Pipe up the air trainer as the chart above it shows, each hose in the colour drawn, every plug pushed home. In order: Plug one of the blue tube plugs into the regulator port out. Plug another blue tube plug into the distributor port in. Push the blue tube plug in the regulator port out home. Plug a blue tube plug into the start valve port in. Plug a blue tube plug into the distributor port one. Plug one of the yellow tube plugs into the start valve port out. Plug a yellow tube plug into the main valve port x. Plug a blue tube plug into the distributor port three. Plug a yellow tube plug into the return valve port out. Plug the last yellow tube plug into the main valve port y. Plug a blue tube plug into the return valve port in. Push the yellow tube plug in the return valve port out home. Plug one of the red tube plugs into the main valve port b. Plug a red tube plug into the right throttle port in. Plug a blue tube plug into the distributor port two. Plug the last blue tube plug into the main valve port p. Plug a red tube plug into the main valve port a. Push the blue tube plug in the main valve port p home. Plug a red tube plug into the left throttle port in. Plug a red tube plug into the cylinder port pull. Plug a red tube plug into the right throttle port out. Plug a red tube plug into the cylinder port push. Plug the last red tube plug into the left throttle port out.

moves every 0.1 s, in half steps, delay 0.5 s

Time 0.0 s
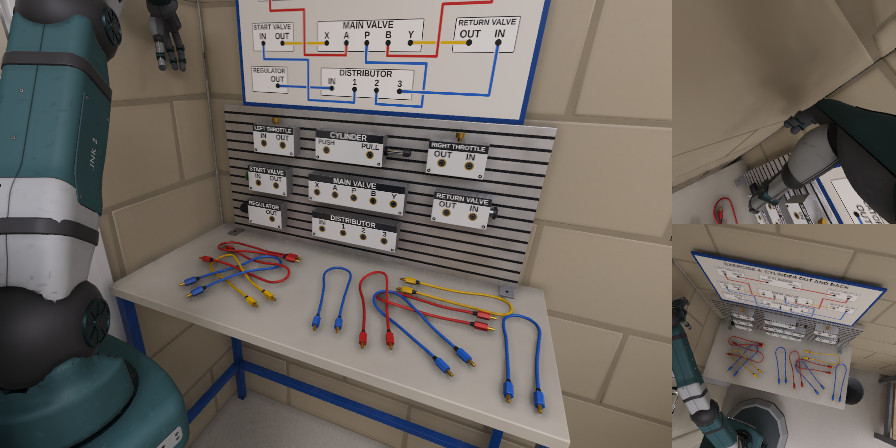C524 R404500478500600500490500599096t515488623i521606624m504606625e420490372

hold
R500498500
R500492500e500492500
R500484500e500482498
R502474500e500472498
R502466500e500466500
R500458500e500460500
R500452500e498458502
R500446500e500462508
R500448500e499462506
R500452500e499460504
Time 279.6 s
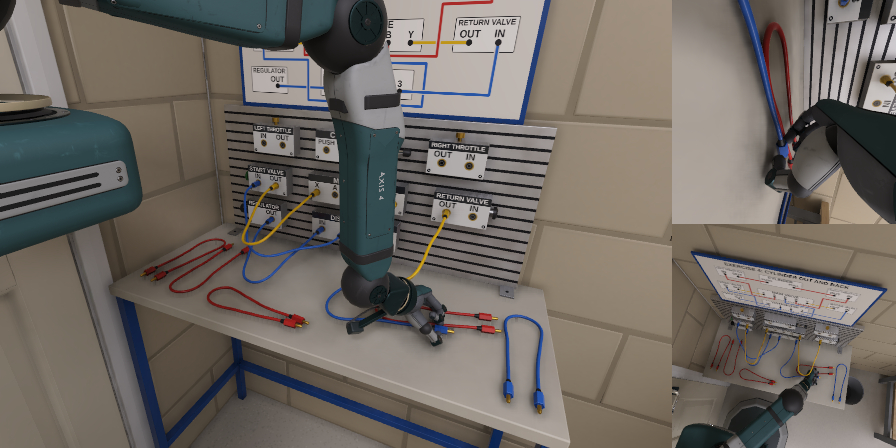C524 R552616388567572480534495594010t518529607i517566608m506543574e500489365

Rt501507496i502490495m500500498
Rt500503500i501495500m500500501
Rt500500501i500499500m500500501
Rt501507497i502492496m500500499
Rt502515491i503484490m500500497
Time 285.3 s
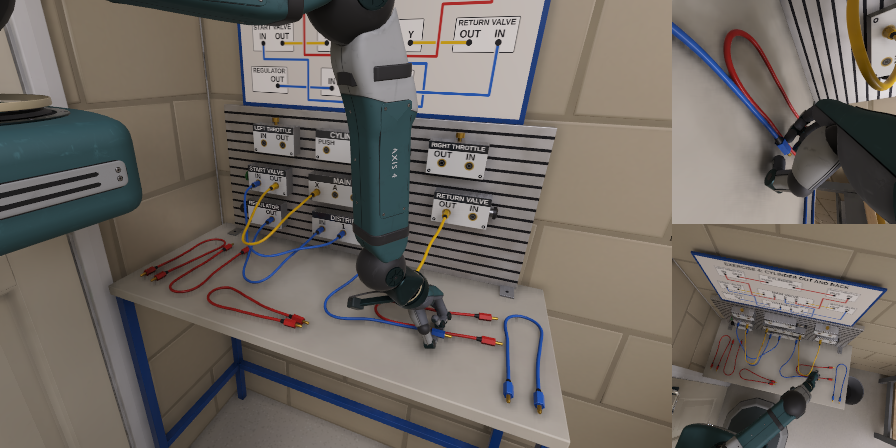C524 R549616385540589477554497584013t518528607i517568607m506543574e501482362

R493500475500504500500
R493502477500504500500
R496504491
R500506502500500500500
R503508505
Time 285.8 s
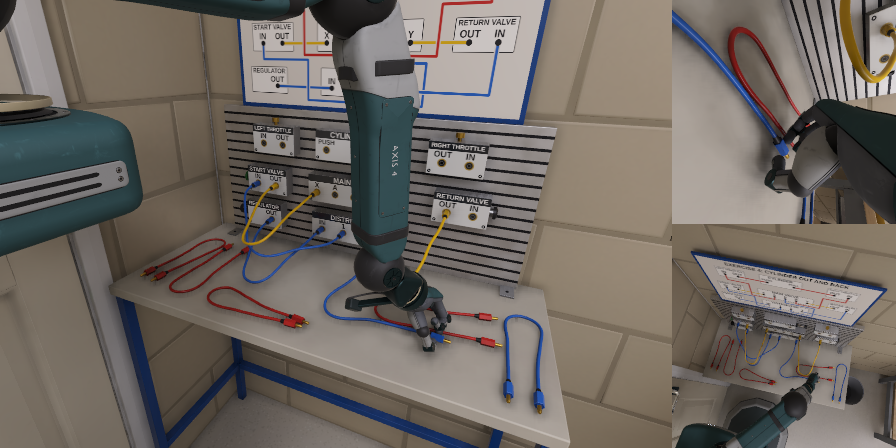C524 R548615380539589476555498584012t518528607i517566608m506543574e502480361

R503508505
R500506502
hold
Rt500499500
hold
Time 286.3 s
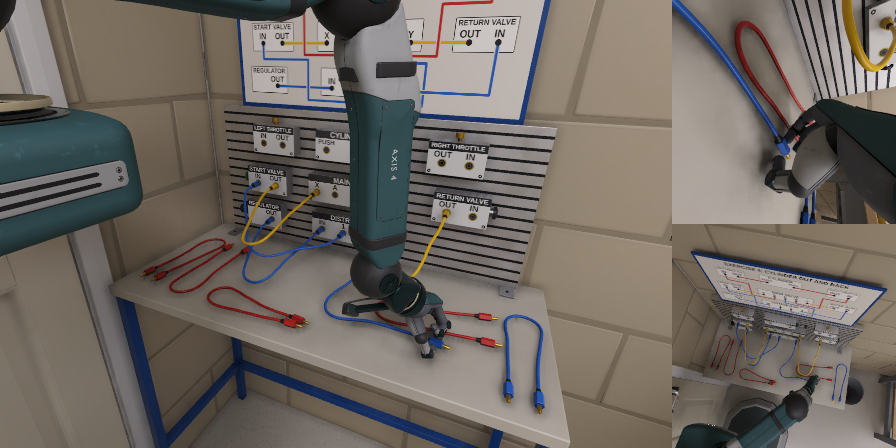C524 R547616378539589476556498583012t518528607i517566608m506543574e502481360

hold
R499502504500498500500
R499502506i500500499
R501502506
Ri500501500
hold
Rt501505500i500496501
hold
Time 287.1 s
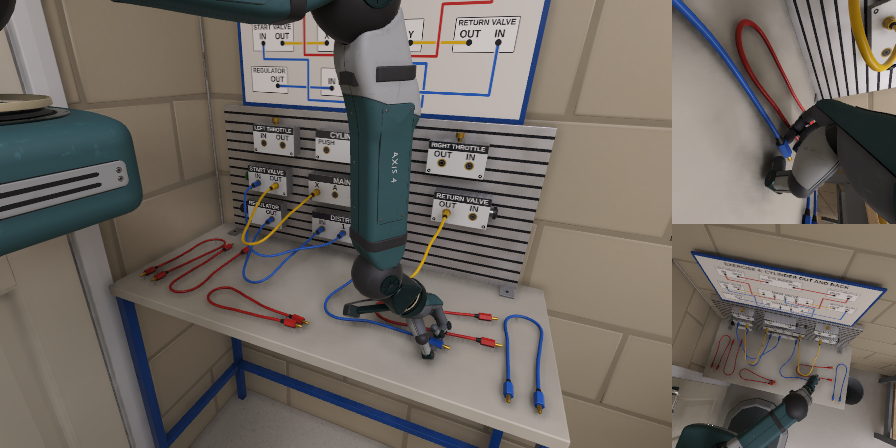C524 R548617379539589476555498583012t517527606i517566608m506543574e502482360

Ri501495500
Ri501495500
Rt500501500i501495500
Rt500501500i500495500
Rt500502500i499500500
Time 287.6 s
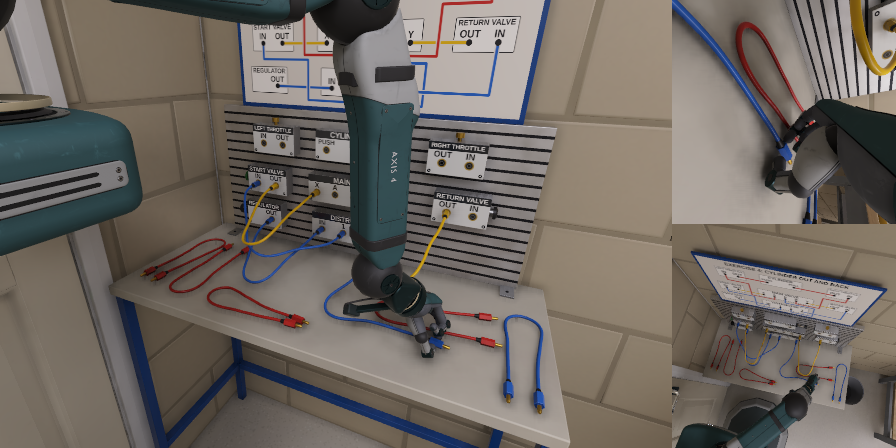C524 R548617380539589476555498583010t517529606i517565608m506543574e502482361

Rt500502498i500497498
Rt501510494i502490494m500500497
Rt502517491i503483490
Rt502513493i503487493m500500497
Rt501510496i502490496m500500497
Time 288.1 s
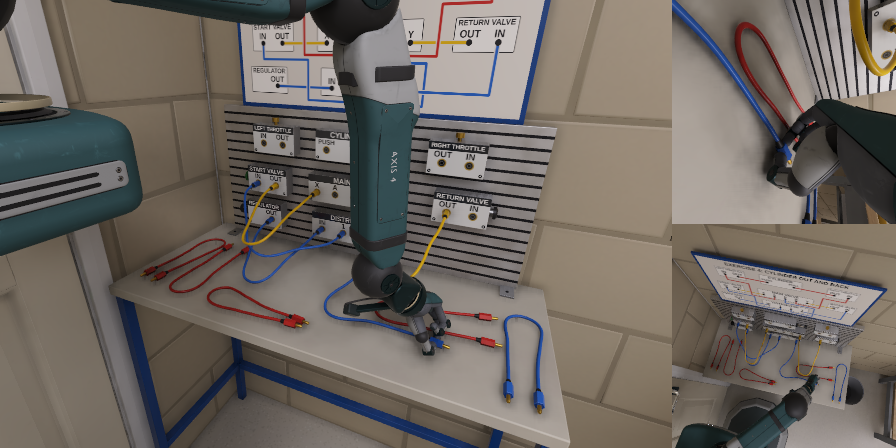C524 R548617380539589476555498583004t518532606i518559608m507543574e502482361

Rt501508497i501492497m500500497
Rm500500497
Rt501510495i501490495m500500497
R502498498t501513493i502487493m500500497
R507482493498500500500t501515492i503485491m500500497
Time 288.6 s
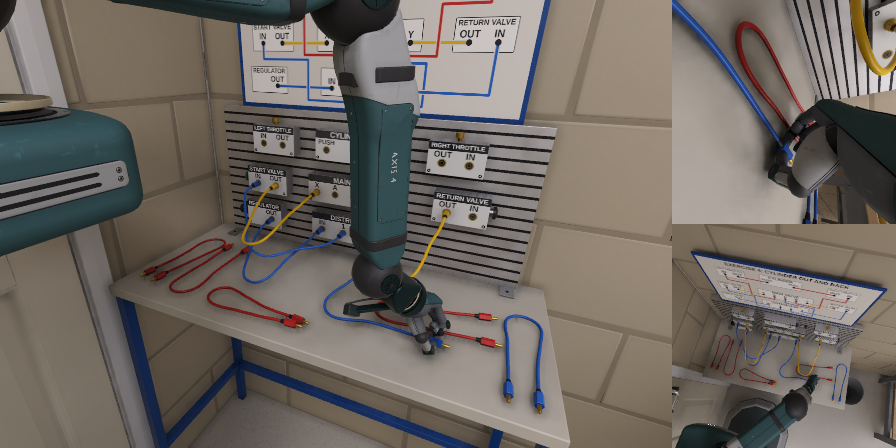C524 R548617380539589476555498583001t518534605i518557607m507544571e502482361

R514462487496500499500t501514492i502486491m500500497
R523440483492496500500t501510495i499490494m500500497
R531430482485490499500t501507496i500492495m500501498
R530442496479482498500t502509496i501491495
R525460511477476498500t501508496i502492496m500501499
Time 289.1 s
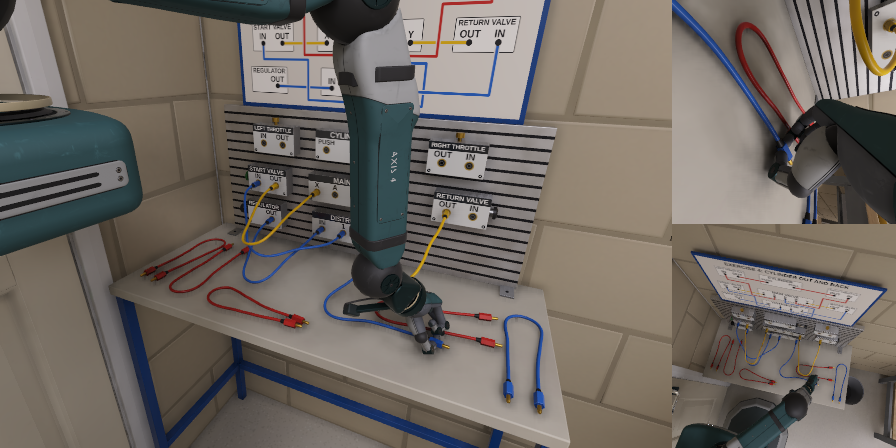C524 R548616380539589476555498583001t518535606i520557607m507544566e502480360

R519472523475472499500
R517476525475470499500
R518478527477470498500
R516480527477470498500
R516478527477470498500
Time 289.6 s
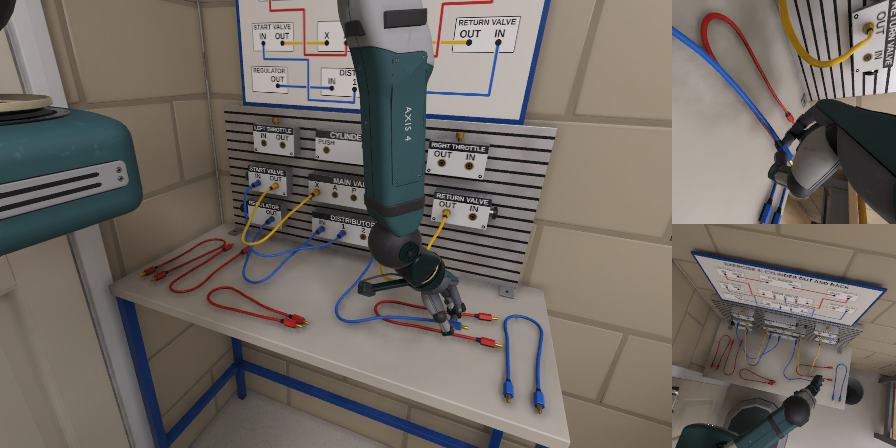C524 R554602377543585469547508588001t518534606i519557607m507544563e501467358

R514478528477470498500
R516478527479468498500
R516480527479468498500
R515478526479468498500
R515478526479468498500
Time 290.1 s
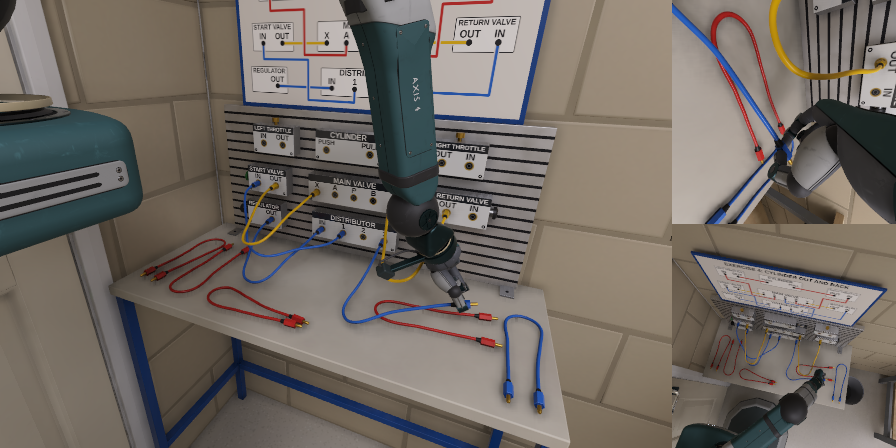C524 R559596383553577465523527593002t519534606i520557607m507545562e499463361

R516478527479468498500
R516478527481468498500
R515478526481468498500
R517478525481468498500
R517478525481468498500
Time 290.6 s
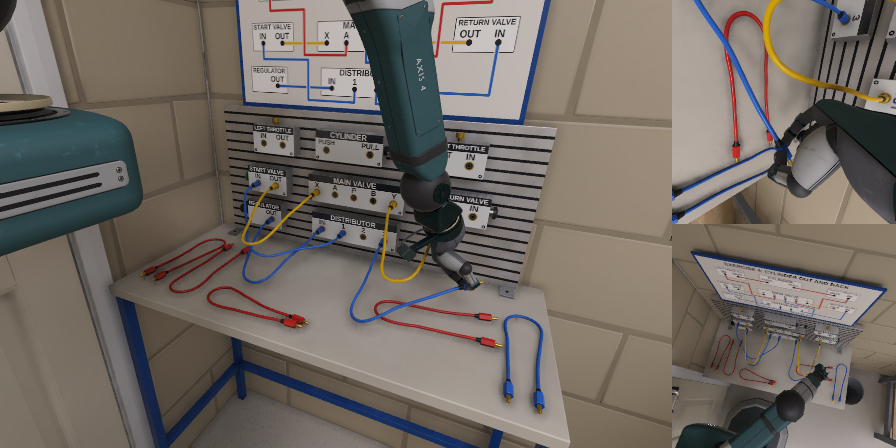C524 R564590390565569467497545589002t519534606i520557607m507545562e497461363

R515478526482466500500
R515476526482466500500
R517476525482466500500
R519476525482468500500
R519478525484466499500
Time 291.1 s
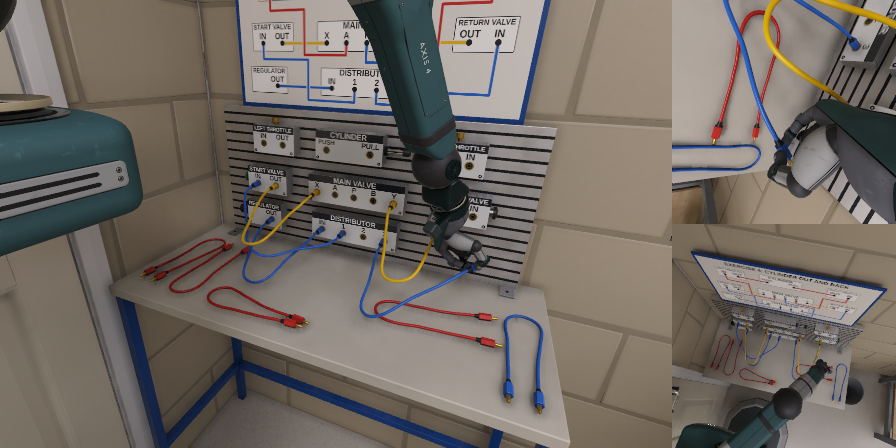C524 R568584398575562476474561575002t519534606i520557607m507545562e495460365

R517478525484466499500
R517476525484466499500
R518476527484466499500
R514480532485466499500
R502492540490474500500
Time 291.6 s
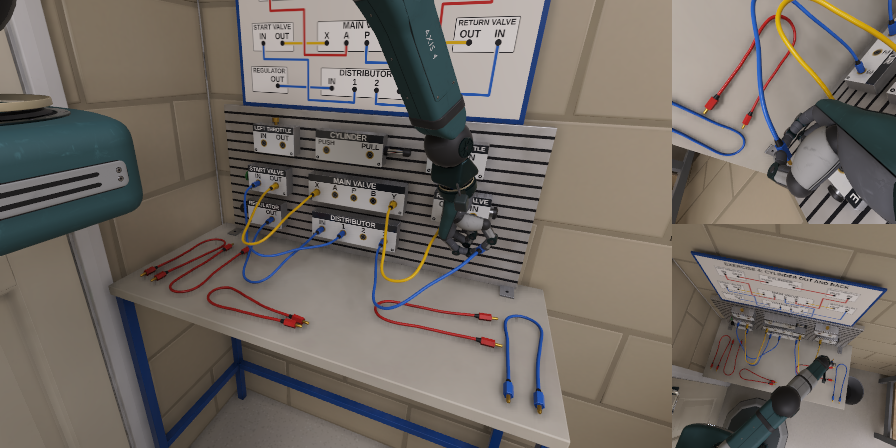C524 R573578405580558489455572553002t519534606i520557607m507545562e494460367

R491504549494482501500
R483512550498490502500
R483514546500494502500
R487510527
hold
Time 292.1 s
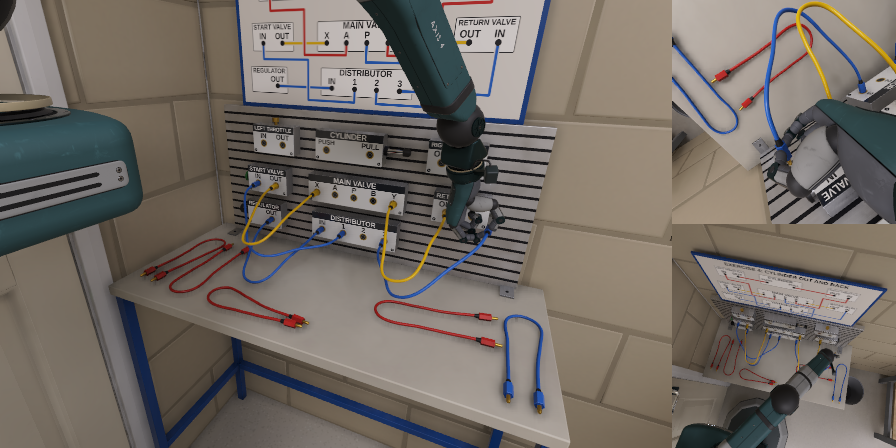C524 R577572413582557506443578526002t519534606i520557607m507545562e494463369

Rt500510495i501490495
hold
hold
hold
hold
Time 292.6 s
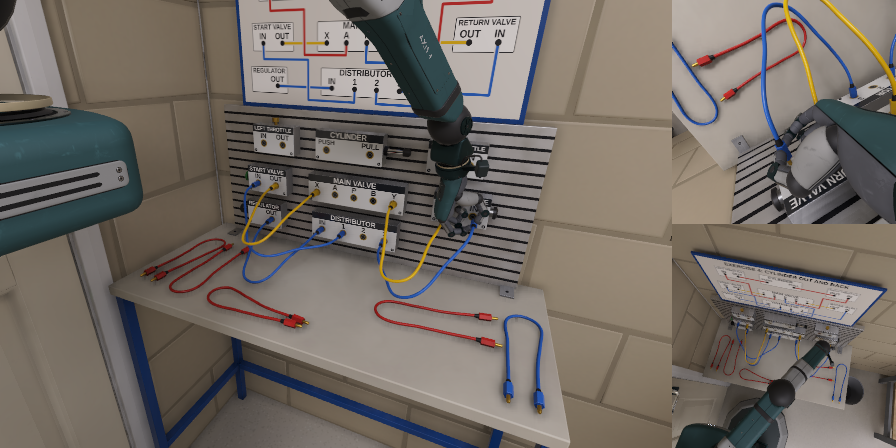C524 R574575423580559511441578521002t519534606i520557607m507545562e492467373

hold
R500500500
hold
hold
hold
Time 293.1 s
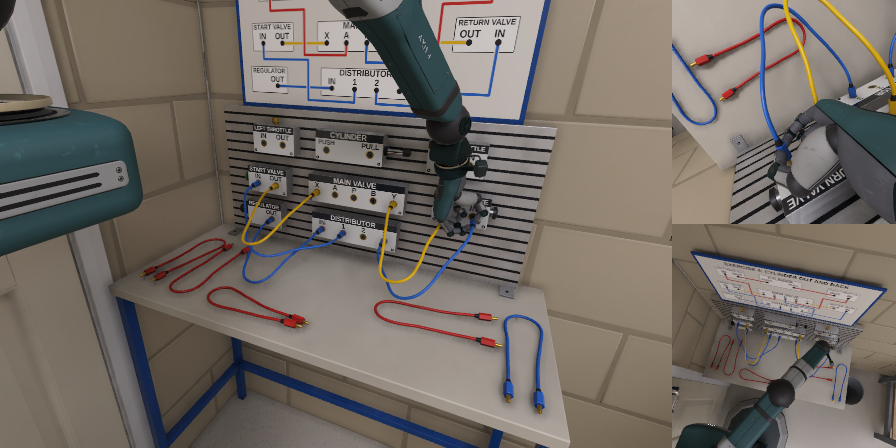C524 R574575423580558511441578521001t519534606i520557608m507545562e492467373

hold
hold
hold
hold
R502500508499504504500
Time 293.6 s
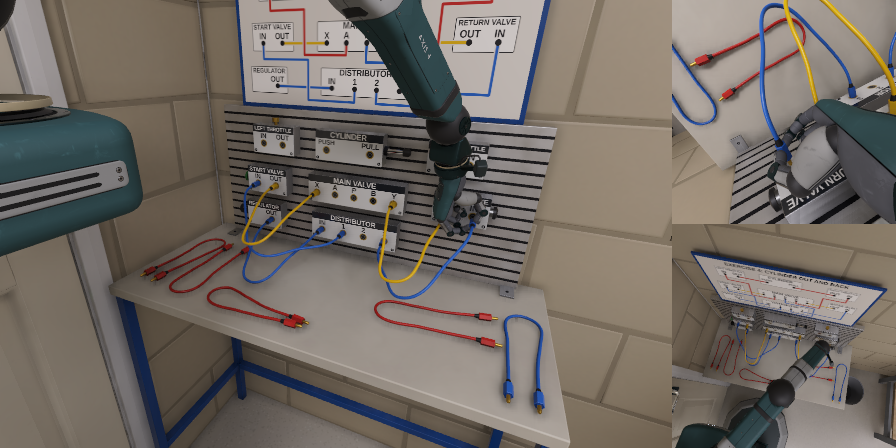C524 R574575424580558511441578521001t519534606i520557608m507545562e492467374

R503498514497506507500
R503500514
R504500509500502502500t500512494i501488494
R504500507t501514493i502487492
R504502507t501516492i502485491
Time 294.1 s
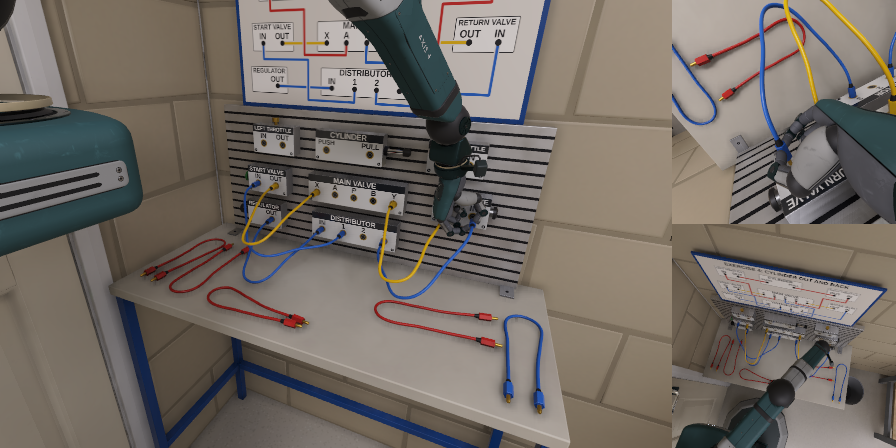C524 R574575424580558511441578521001t519534606i520557608m507545562e492467374

R504502507t501518490i503483489
R504502507t501520488i504481488
R505502507500502500500t501521487i504481486
Rm500501501
R505502507
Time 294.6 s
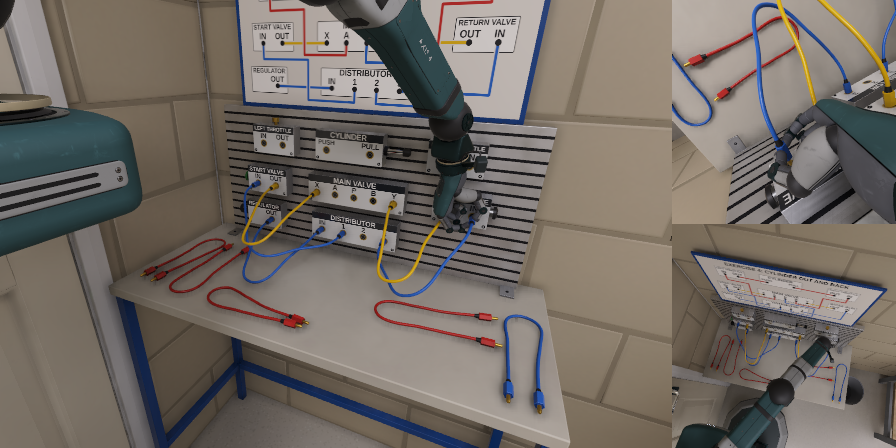C524 R574574426579561508439576522001t519534606i519557608m507545562e492471375

hold
hold
hold
hold
hold
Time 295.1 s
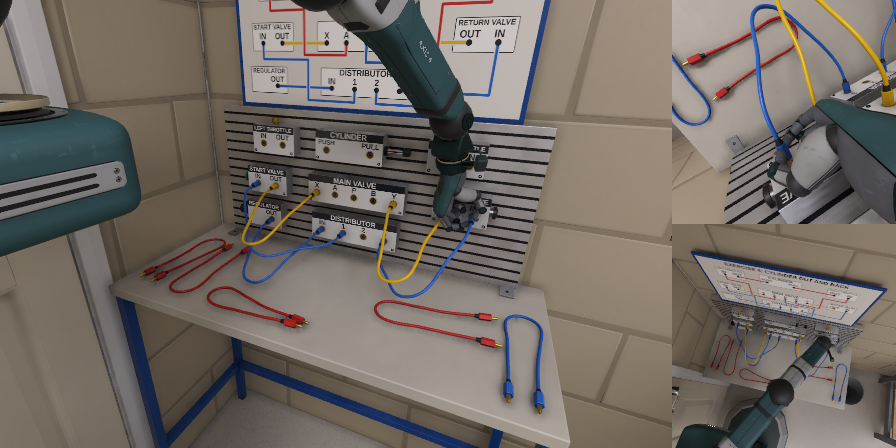C524 R574574427578562509438576521001t519535606i519557608m506544561e492472375

R506502499
R505502493
R502504489
R501504484
hold
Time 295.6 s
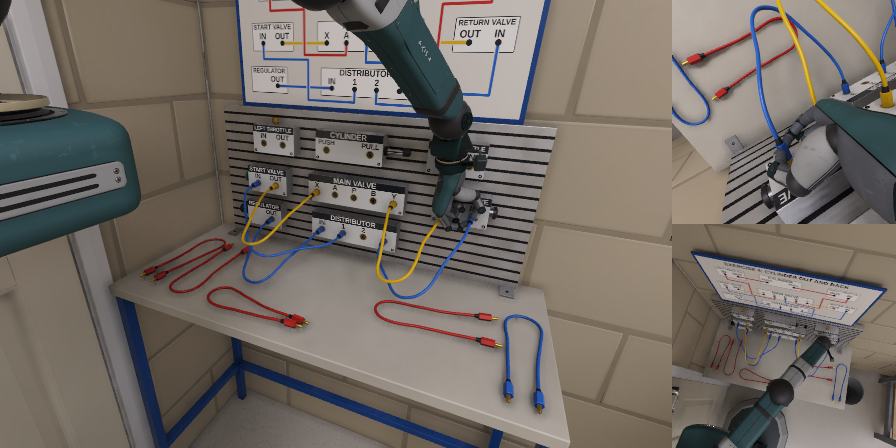C524 R574574427578562509438576520000t520535606i519557608m506544561e492472375

R502504487500504500500
R502502489
R502502489500502500500
hold
R503502493
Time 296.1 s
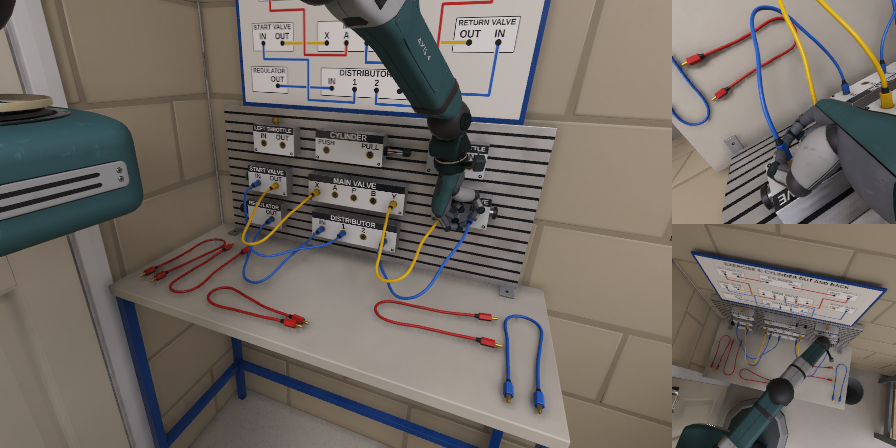C524 R573574427578561509438576521000t519535606i519557608m506544561e492470375

R505506495498492498500
R507508496495484497500
R506508499495486497500
R505504503
R505502507
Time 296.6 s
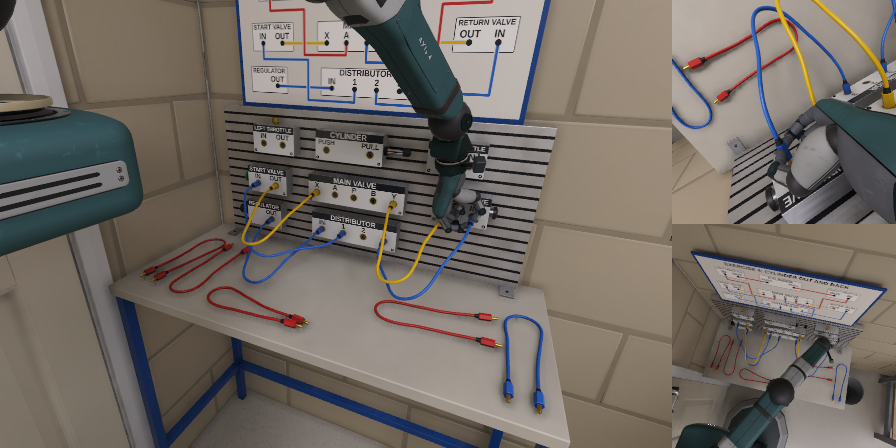C524 R573575425578562507438576522001t519535606i519557608m507545562e492470374

R505500507500500500500
R505500507
R506500509
hold
R505502503
